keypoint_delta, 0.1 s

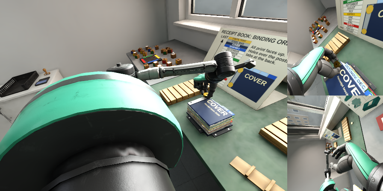R 361 114 -102, -55 -25 80, 56 60 57, 19, tips 15 30 124, 24 64 125, 6 64 125, -10 40 66, -22 39 59. L 218 410 487, 0 100 0, 9 0 -100, 22, tips 16 -28 124, 24 -65 125, 6 -64 125, -10 -40 66, -22 -39 59. Base. Head 73 34. Camera 1251, -11 60 80, 98 18 0

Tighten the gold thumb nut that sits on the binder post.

R500500500503503503498497498t500500500i500500500m500500500l500500500 L501501500497499519500499480t501480495i499510498m500510496r500500497l501499498 B500500500 E499500
